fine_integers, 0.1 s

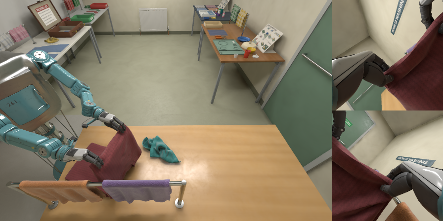R 798 -45 1148, 69 16 -71, 69 16 71, 4, tips 18 39 123, 21 58 125, 5 57 124. L 755 147 1141, 71 6 -71, -70 -6 -71, 4, tips 14 -38 123, 20 -57 125, 4 -58 125. Base. Camera 1205 -150 1793, -35 60 -72, 87 50 -1
79801,-4520,114833,15722,19827,8225,386,1821,3873,12316,2075,5817,12472,468,5701,12420,75548,14667,114120,-18258,16686,-6932,406,1430,-3847,12303,2002,-5711,12514,432,-5794,12491,0,0,0

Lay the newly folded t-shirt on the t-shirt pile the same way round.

79601,-4721,114334,15715,19824,8224,0,1713,5466,11670,1990,4606,11989,418,5276,12266,75148,14568,113721,-18259,16676,-6931,0,1689,-5505,11672,1973,-4418,12017,460,-5205,12225,-1,2,0
